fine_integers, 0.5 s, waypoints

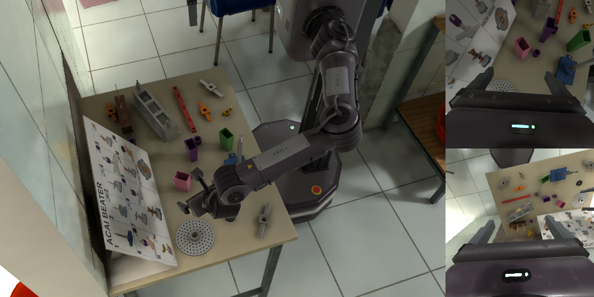R 440 58 472, 0 0 -100, 0 100 0, 110. L 504 450 129, 23 -61 -76, -92 -38 3, 110. Base. Camera 568 1048 1240, -12 -55 -83, -98 22 0
44049,5801,47234,-1,-31394,40,11000,50447,45031,12883,21852,-14455,7767,11000,0,0,0

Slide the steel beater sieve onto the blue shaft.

44012,5681,47093,-137,-31385,57,11000,50724,45185,12877,21645,-14936,7847,11000,0,0,0
